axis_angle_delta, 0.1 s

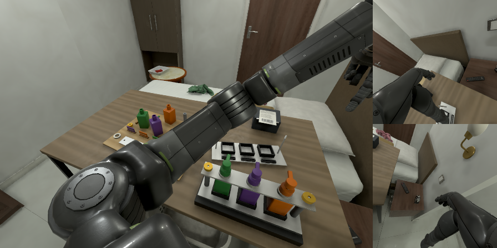R 365 -336 1190, 0 0 -100, 100 0 0, 96, tips 15 -12 123, 21 106 124, 4 106 125, -13 107 122, -28 104 102. L 603 95 1187, -2 -2 -100, -100 1 2, 96, tips 15 12 123, 23 -106 124, 6 -106 125, -10 -40 67, -21 -39 60. Base. Head 54 37. Camera 63 68 1394, 44 65 -62, 81 -59 -4

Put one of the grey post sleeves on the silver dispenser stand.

right position: 0.0 0.0 0.0
left position: 0.8 3.9 -3.0; rotation: -0.68 0.68 -0.27 3.8; thumb: 0.0 0.0 0.0; index: -0.1 0.0 0.0; middle: 0.0 0.0 0.0; ring: 0.0 0.0 0.0; little: 0.0 0.0 0.0
base: 0.0 0.0 0.0
